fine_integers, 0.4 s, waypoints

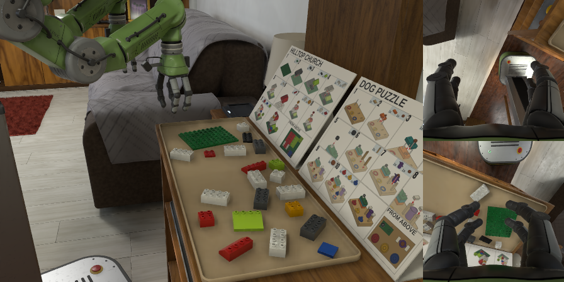R 375 -100 156, 0 0 -100, 0 100 0, 45, tips 18 -31 147, 18 30 147, -18 30 147, -18 -30 147. L 392 321 190, 0 0 -100, 0 -100 0, 126, tips 18 74 147, 18 -74 147, -18 -74 147, -18 74 147. Base. Camera -147 -1058 523, 52 75 -41, 83 -56 0
37525,-10049,15632,4,-31394,5,4453,1842,-3097,14677,1842,2956,14678,-1842,2956,14678,-1842,-2956,14678,39190,32064,18959,-31405,14,13,12610,1842,7401,14657,1842,-7408,14653,-1842,-7408,14653,-1842,7409,14653,0,0,0

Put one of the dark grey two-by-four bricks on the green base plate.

37661,-10175,14719,-137,-31388,17,4526,1842,-3093,14684,1842,3039,14689,-1842,3039,14689,-1842,-3039,14689,39185,32066,18958,-31396,14,-6,12610,1842,7402,14657,1842,-7409,14653,-1842,-7410,14653,-1842,7409,14653,0,1,1
